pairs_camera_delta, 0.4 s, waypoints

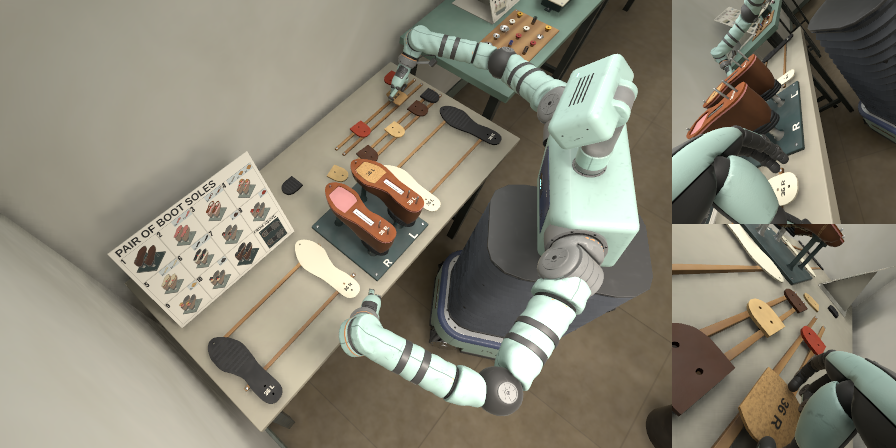R 222 -462 1531, 0 47 88, -64 68 -36, 33, tips 13 8 92, 13 70 92, 6 38 53. L 85 226 1040, 0 48 88, -22 86 -46, 63, tips 13 -1 105, 18 -77 105, 3 -77 105. Base. Camera 1158, -1 -47 -88

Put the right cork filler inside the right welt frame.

R: position x=+0 y=-5 z=-8 grip=-16 thumb thumb_x=+1 thumb_y=+7 thumb_z=-1 index index_x=+1 index_y=-7 index_z=-2 middle middle_x=+0 middle_y=+0 middle_z=+0 | L: position x=+0 y=+0 z=+0 rotation rx=+0.1 ry=+0.0 rz=+0.0 grip=+1 thumb thumb_x=+0 thumb_y=+1 thumb_z=+0 index index_x=+0 index_y=+0 index_z=+0 middle middle_x=+0 middle_y=+0 middle_z=+0 | base forward=+0 left=+0 turn_left=+0.0
